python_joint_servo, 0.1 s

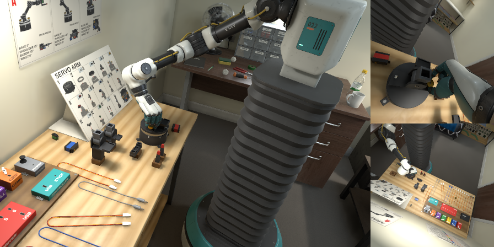R joints -2 50 78 88 -86 -101, 298 -448 97, 0 1 -100, 5 100 1, 7, tips 8 32 125, 21 62 126, 7 45 69, -10 41 62, -21 41 56. Torso joints 450. Base. Camera 1099 76 758, -76 -35 -55, -51 84 17
arm.servo_j([-0.033, 0.869, 1.367, 1.531, -1.503, -1.754])
arm.gripper.move(0.007)
arm.move_thumb(0.008, 0.032, 0.125)
arm.move_index(0.021, 0.062, 0.126)
arm.move_middle(0.007, 0.045, 0.069)
arm.move_ring(-0.010, 0.041, 0.062)
arm.move_little(-0.021, 0.041, 0.056)
torso.move(0.450)
base.move(0.000, 0.000, 0.000)

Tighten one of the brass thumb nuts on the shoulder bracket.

arm.servo_j([-0.034, 0.869, 1.367, 1.530, -1.502, -1.755])
arm.gripper.move(0.000)
arm.move_thumb(0.019, 0.044, 0.121)
arm.move_index(0.017, 0.050, 0.122)
arm.move_ring(-0.010, 0.041, 0.061)
